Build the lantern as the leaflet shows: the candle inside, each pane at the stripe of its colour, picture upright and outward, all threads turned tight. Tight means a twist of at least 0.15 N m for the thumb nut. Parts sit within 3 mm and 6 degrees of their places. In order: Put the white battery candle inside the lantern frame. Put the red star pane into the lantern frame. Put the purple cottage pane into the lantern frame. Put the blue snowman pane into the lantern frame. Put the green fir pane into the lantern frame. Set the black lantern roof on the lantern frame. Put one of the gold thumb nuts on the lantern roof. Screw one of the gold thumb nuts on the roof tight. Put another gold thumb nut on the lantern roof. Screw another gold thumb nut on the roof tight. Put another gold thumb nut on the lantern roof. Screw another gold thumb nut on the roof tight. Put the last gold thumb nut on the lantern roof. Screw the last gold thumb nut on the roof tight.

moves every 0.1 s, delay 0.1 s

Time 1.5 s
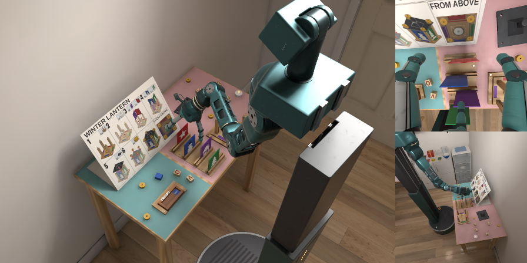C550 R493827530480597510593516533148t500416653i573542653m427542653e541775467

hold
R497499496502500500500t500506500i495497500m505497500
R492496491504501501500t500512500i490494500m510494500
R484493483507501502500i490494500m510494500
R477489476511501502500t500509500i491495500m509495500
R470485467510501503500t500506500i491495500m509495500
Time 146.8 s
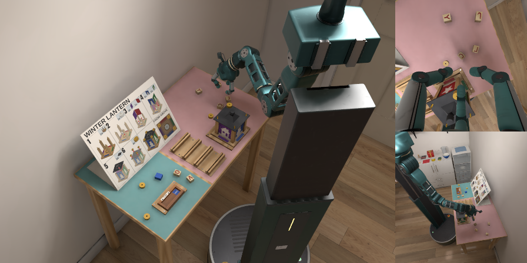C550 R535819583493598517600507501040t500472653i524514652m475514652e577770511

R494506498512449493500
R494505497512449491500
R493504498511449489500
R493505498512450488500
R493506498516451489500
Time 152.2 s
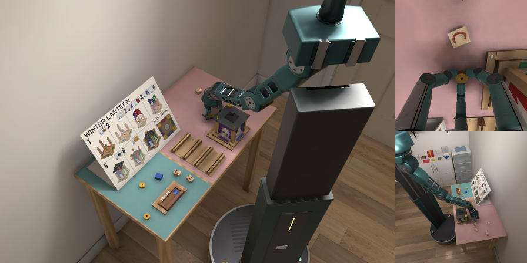C550 R521859575500600500534500406023t500482653i518510653m482510653e561765514

Rt500513493i483490490m517490490
R500499500i484491491m516491491
R499492501
R498484502
R492477508
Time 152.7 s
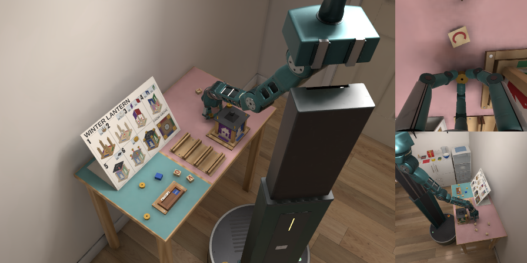C550 R521858575500600500534500406020t500484652i516509652m483510652e562766513

R487473513501500501500
R488465513505500504500
R495457506510500507500
R500450500513500509500
R502446497514500510500
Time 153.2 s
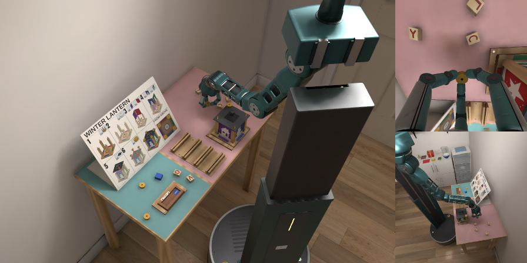C550 R517842579495600507533508406020t500484652i516509652m483510652e565769509

R502450498514500510500
R501458499512500508500
R500470500508500506500
R500480501505500504500
R501490501503500502500
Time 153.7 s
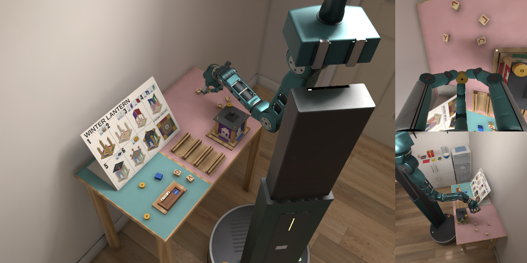C550 R517818579479594528530534411020t500484652i516509652m483510652e575773496

hold
hold
hold
R499500500
Rt500510495i484492491m516492491 B492500500
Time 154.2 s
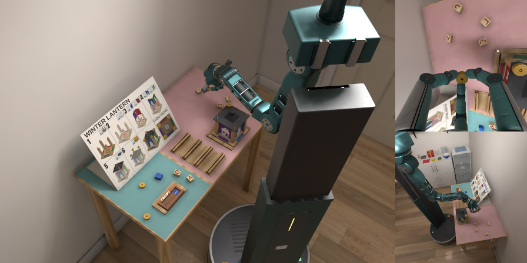C550 R517816579478593530530536411020t500484652i516509652m483510652e576774495

Ri483492491m516492491 B477500500
Ri483492491m516492491 B461500500
Ri484492491m516492491 B451500500
Ri484492491m516492491 B447500500
Ri483492491m516492491 B451500500
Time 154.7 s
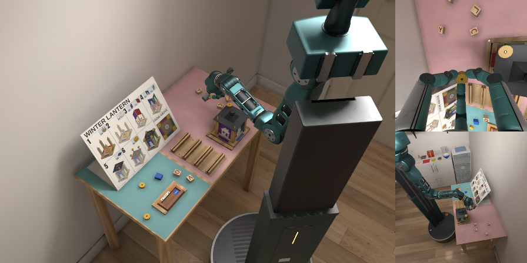C550 R518816563479593530530535411020t500484652i516509652m483510652e577774482

Ri483492491m516492491 B463500500
Ri483492491m516492492 B481500500
Ri483492491m516492492
Ri483492491m516492492
Ri483492491m517492491
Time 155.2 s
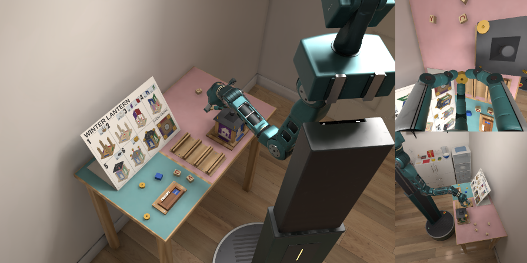C550 R520816550478593530530536412020t500484652i516509652m483510652e579774466

Ri483492491m517492491
R501498496i483493491m517492491
Ri483493491m517492491
Ri483493491m517492491
Ri483493491m517492491
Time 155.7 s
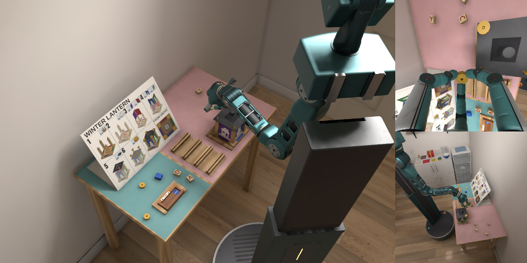C550 R520816550478593530530536412020t500484652i516509652m483510652e579774466

Ri483493491m517492491
Ri483493491m517492491
R501499498499500499500i483493491m517492491
R503499498496500497500i483493491m517493491
R505498497493500495500i483493491m517493491
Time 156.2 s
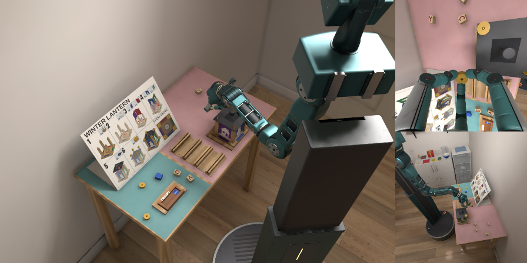C550 R520816550479593529530534411020t500484652i516509652m483510652e579774466

R509498496488499491500i483493491m517493491
R512497494484499488500i483493491m517493491
R512496494483499488500i483493491m517493491
R511498494485499489500i483493491m517493491
R507504496490499493500i483493491m517493492
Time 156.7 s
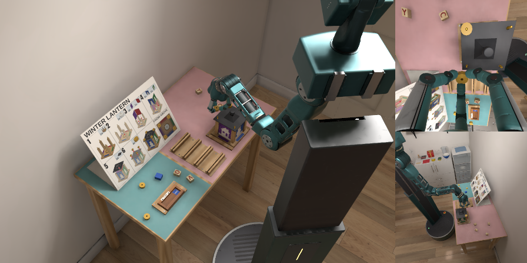C550 R526815547495600506535507407020t500484652i516509652m483510652e574772474

R503508498495500497500i483493491m517493492
R501507499i483493491m517493492
Ri483493491m517493491
Ri483493491m517493491
Ri483493491m517493491
Ri483493491m517493491
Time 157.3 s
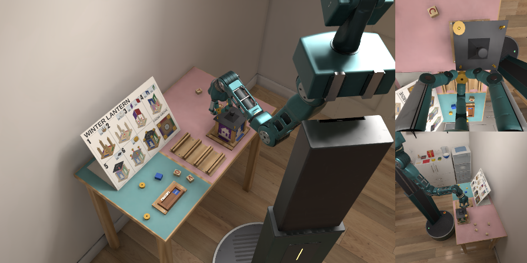C550 R527817546500600500535500406020t500484652i516509652m483510652e572770477

Ri483493491m517493492
Ri483493491m517493492
Ri483493491m517493492
Ri483493491m517493491
Ri483493491m517493491
R500502500i483494491m517493491
R500508502t500510496i482494491m517493492
R500514502i482494491m517493492
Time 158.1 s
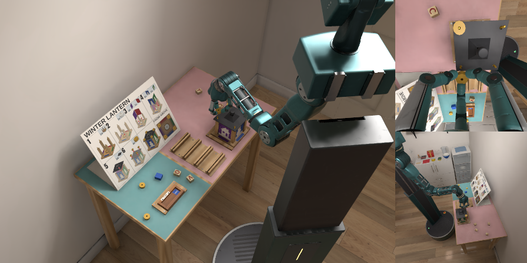C550 R527818546500600500535500406020t500484652i516509652m483510652e572770477

R500516503i482494491m517493491
R500515502i483494491m517493491
R500512501500500500500i483494491m517493491
R500509500i482494491m517493491
R500507500i483494491m517493491
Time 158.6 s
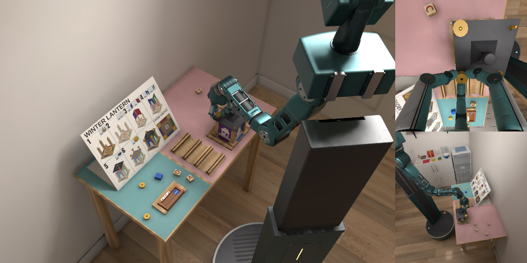C550 R527825547500600499535499406020t500483652i516509652m483510652e572770477

R500505500i483494491m517493491
R500503500i483494491m517493491
Ri483494491m517493491
Ri482494491m517493491
Ri482494491m517493491
Ri482494491m517493492
R500502500501501500500t500511495i483494491m517493492
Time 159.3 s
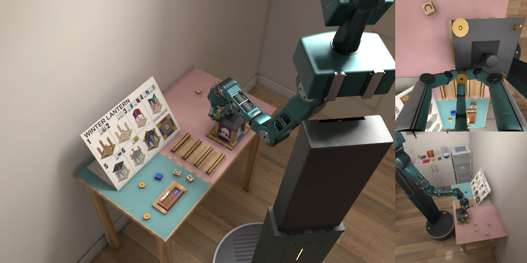C550 R527827547500600499535499406020t500483652i516509652m483510652e572770477

R500503500501504500500i483494491m517493491
R500503500501512500500i482494491m517493491
R500502500500523500500i482494491m518493491
R501501500500539500500t500510495i482494491m518493491
R501501500500551500500i482494491m518493491
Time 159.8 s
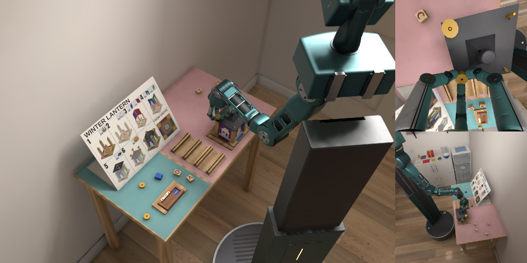C550 R527828547500600500513500401020t500484652i516509652m483510652e571770477

R501501499500559500500i482494491m518493491
R501501499500561500500i483494491m517493491
R500501499500562500500i483495491m517493491
R500501499500562500500i483495491m517493491
R500501499500562501500i483495491m518493491
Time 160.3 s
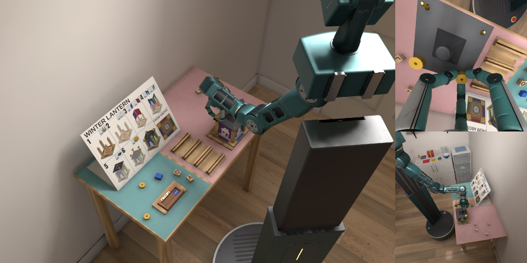C550 R528828547499600501421500439020t500484652i516509651m483510652e560764486

R500500499499561501500i483495492m517493492
R499500499499561501500i483495492m517493491
R499500499499562501500i483495492m517493492
R499500499499562501500i483495492m518493491
R499500500499561501500i483495492m518493491
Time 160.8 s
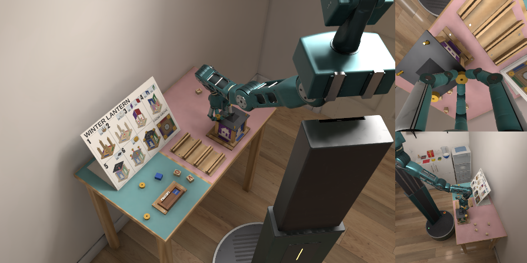C550 R527828546499600502409498542020t500484652i516509651m483510652e551750501

R499500500499561501500i483495492m518493491
R499500500499562501500i483495492m518493491
R499500500499562501500i483495492m518493491
R499500501500561502500i483495492m518493491
R499500501500561502500i483495492m518493491
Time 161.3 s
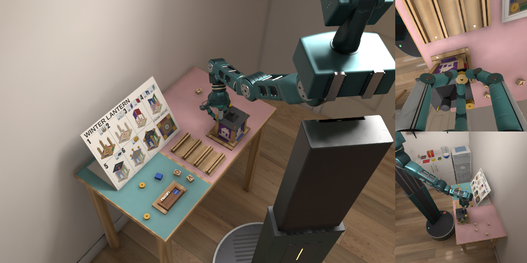C550 R527828546500600501495499600020t500484652i516509651m483510652e556746510

R499500501500562502500i483495492m518493491
R499501501500562502500i482495492m518493491
R499500501500561501500i482495492m518493491
R500500501500561501500i483495492m518493492
R500501501500562501500i482495492m518493491
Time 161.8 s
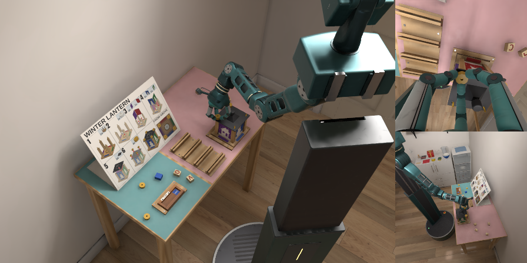C550 R526828546500600501586499551020t500484652i516509652m483510652e568761497

R500501501500562502500i482495491m518493491
R501500501500561501500i482495492m518493491
R501500501500558501500i482495492m519493491
R500501501501554501500i482495491m519492490
R500500501501536501500i482495492m518493491
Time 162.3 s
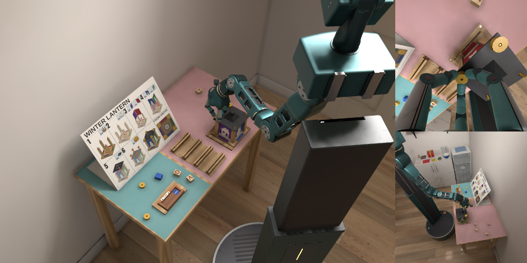C550 R527828547500600500587501450020t500484652i516509652m483510652e574769481

R500500500501516501500t500509496i482495492m518493491
Ri482495492m518493491
Ri482495491m519493490
Rt500508496i485495493m516493492
R499500500500498499500t500503498i493498497m507497497
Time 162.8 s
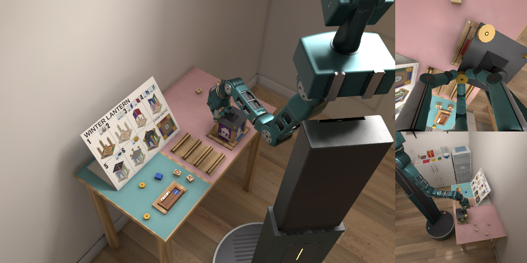C550 R527828547499600502573502431020t500484652i516509652m483510652e574771477

R499499500500496499500t500499500i501500500m499500500
R500498500500488500500t500499500
R500497500500477500500t500498500i501501500m498501500
R501497500500462499500t500498500i501501500m498501500
R501497500500449499500t500496500i503502500m497502500
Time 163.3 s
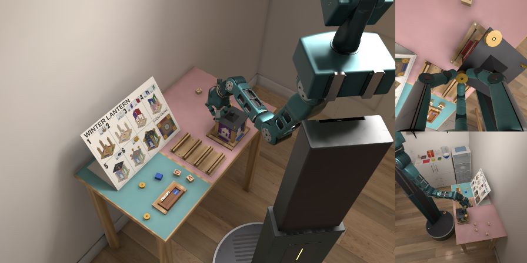C550 R527827547500600502587501450024t500481652i518510652m481511652e574770479

R500498500499442500500t500497500m498501500
R500498500499439500500t500496500
R500499500499439499500
R500499500499439499500
R500499500499439499500t500499500
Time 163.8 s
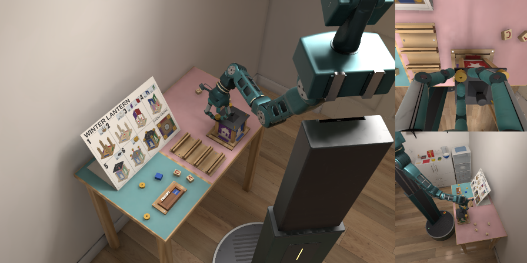C550 R527827547500600501587499549031t500476652i521512652m479512652e571764493

R500499500499439499500
R500499499499439499500
R500499499499439499500
R499499500499439499500
R499499500500439499500
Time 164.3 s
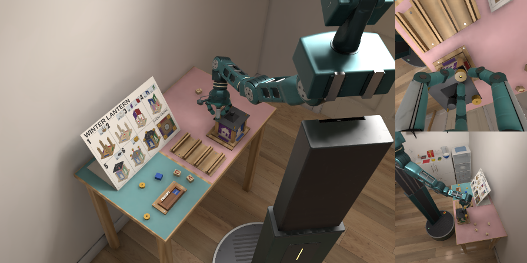C550 R527827547500600501509499600032t500476652i521512652m479512652e559749508

R500499500500439500500
R500500499500439499500
R500500499501439499500
R499500499501439500500
R500500499501439500500
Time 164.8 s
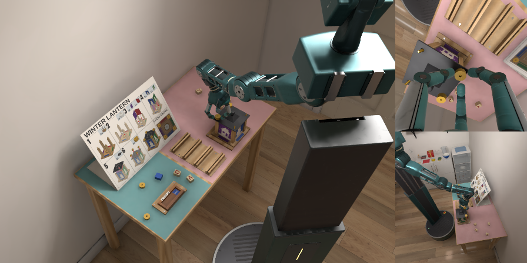C550 R527826547500600500417500555032t500476652i521512652m479512652e549744507

R500500500501439500500
R501501499501440499500
R500501499501439500500
R500501499502439500500
R501501500502439500500
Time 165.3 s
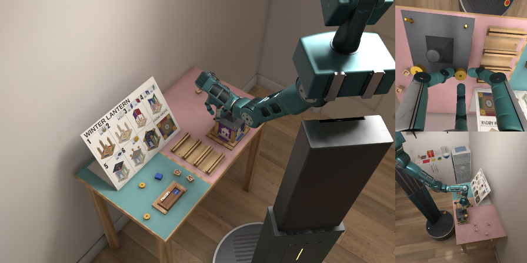C550 R527826546499600500417499444032t500476652i521512652m479512652e556760490

R501502500501439500500
R500502500501439500500
R500503500501441501500
R500503500501443501500
R500502500501458501500
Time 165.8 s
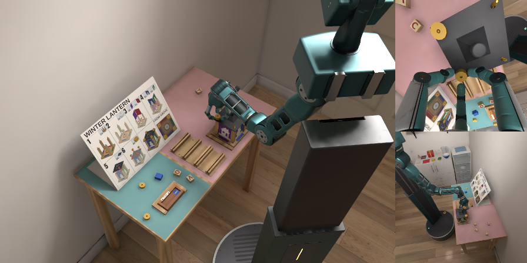C550 R527827546500600501508500400032t500476652i521512652m479512652e569769478

R500500501501480501500
R500500500
hold
R500501499500500500500
R500500500
Rt500502500i497498500m502499500
